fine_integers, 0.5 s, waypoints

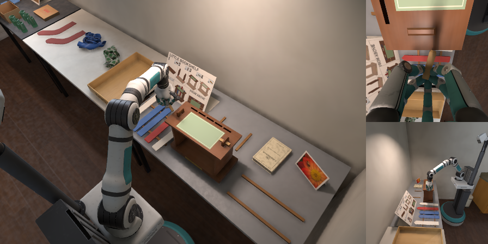R 621 322 318, 4 4 -100, -58 81 1, 10, tips 0 -19 145, 16 0 144, 6 8 142, -4 10 142, -11 0 142. Base. Camera 57 -441 1365, 40 46 -79, 67 -73 -9
62102,32181,31798,-9511,29462,364,1019,0,-1854,14516,1557,-41,14357,559,838,14202,-423,979,14192,-1139,7,14202,0,0,0

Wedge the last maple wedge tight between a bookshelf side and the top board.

63250,31214,29764,-10936,29481,73,0,0,-651,13914,570,-1047,13961,657,1195,14349,-377,444,13938,-523,-188,13884,-9,4,0
